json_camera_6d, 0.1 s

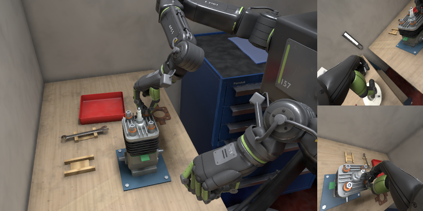R -37 12 860, -6 81 58, -92 -27 29, 3, tips 12 36 124, 23 54 124, 5 55 124, -10 43 56, -22 42 51. L 101 175 572, 0 82 57, 100 1 -1, 18, tips 17 -23 106, 17 -70 108, 6 -44 74, -10 -40 66, -21 -39 60. Base. Camera 706, 0 -82 -57
{"right": {"position": [-0.037, 0.012, 0.860], "rotation": [-0.394, 0.518, -0.759, -0.917, -0.272, 0.291], "gripper": 0.003, "thumb": [0.012, 0.036, 0.124], "index": [0.023, 0.054, 0.124], "middle": [0.005, 0.055, 0.124], "ring": [-0.010, 0.043, 0.056], "little": [-0.022, 0.042, 0.051]}, "left": {"position": [0.101, 0.175, 0.572], "rotation": [0.011, -0.572, 0.820, 1.000, 0.006, -0.010], "gripper": 0.018, "thumb": [0.017, -0.023, 0.106], "index": [0.017, -0.070, 0.108], "middle": [0.006, -0.044, 0.074], "ring": [-0.010, -0.040, 0.066], "little": [-0.021, -0.039, 0.060]}, "base": [0.000, 0.000, 0.000]}

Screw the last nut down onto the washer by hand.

{"right": {"position": [-0.038, 0.011, 0.861], "rotation": [-0.775, 0.364, -0.517, -0.633, -0.445, 0.634], "gripper": 0.000, "thumb": [0.016, 0.055, 0.118], "index": [0.023, 0.049, 0.123], "middle": [0.005, 0.049, 0.121], "ring": [-0.010, 0.044, 0.055], "little": [-0.021, 0.042, 0.051]}, "left": {"position": [0.102, 0.175, 0.573], "rotation": [0.012, -0.572, 0.820, 1.000, 0.006, -0.010], "gripper": 0.018, "thumb": [0.017, -0.023, 0.106], "index": [0.017, -0.070, 0.108], "middle": [0.007, -0.044, 0.074], "ring": [-0.010, -0.040, 0.066], "little": [-0.021, -0.039, 0.060]}, "base": [0.000, 0.000, 0.000]}
